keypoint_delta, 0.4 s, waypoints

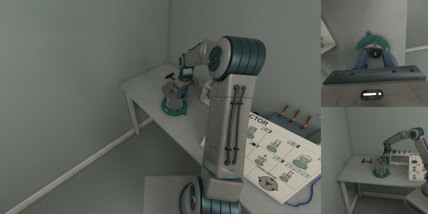R 134 550 598, 1 100 1, -83 1 -55, 41. Base. Camera 734, 0 74 67, 100 0 0

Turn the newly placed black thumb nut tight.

R499501500455500526547500472
